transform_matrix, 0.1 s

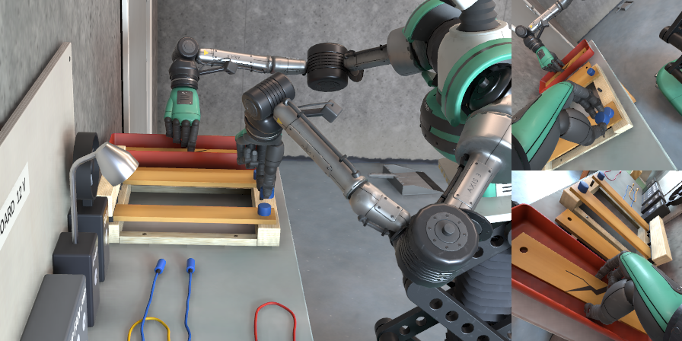R 601 -202 821, 0 0 -100, -8 100 0, 29, tips 13 17 124, 14 75 125, 6 45 62, -11 43 56, -22 42 51. L 440 167 910, 0 0 -100, -6 100 0, 14, tips 15 -33 124, 24 -64 125, 6 -61 125, -10 -43 56, -22 -42 51. Base. Camera 473 1411 1464, -1 -92 -39, -100 -1 5
right matrix: -0.997 -0.077 -0.003 0.601 -0.077 0.997 -0.003 -0.202 0.003 -0.002 -1.000 0.821; gripper: 0.029; thumb: 0.013 0.017 0.124; index: 0.014 0.075 0.125; middle: 0.006 0.045 0.062; ring: -0.011 0.043 0.056; little: -0.022 0.042 0.051
left matrix: -0.998 -0.063 0.001 0.440 -0.063 0.998 0.005 0.167 -0.002 0.005 -1.000 0.910; gripper: 0.014; thumb: 0.015 -0.033 0.124; index: 0.024 -0.064 0.125; middle: 0.006 -0.061 0.125; ring: -0.010 -0.043 0.056; little: -0.022 -0.042 0.051
base: 0.000 0.000 0.000

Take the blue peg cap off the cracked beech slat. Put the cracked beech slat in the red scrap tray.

right matrix: -0.997 -0.077 -0.003 0.602 -0.077 0.997 -0.002 -0.202 0.003 -0.002 -1.000 0.820; gripper: 0.014; thumb: 0.014 0.023 0.123; index: 0.015 0.069 0.124
left matrix: -0.998 -0.063 0.002 0.440 -0.063 0.998 0.005 0.167 -0.002 0.005 -1.000 0.910; gripper: 0.001; thumb: 0.018 -0.053 0.117; index: 0.022 -0.051 0.121; middle: 0.006 -0.052 0.121; little: -0.022 -0.041 0.051
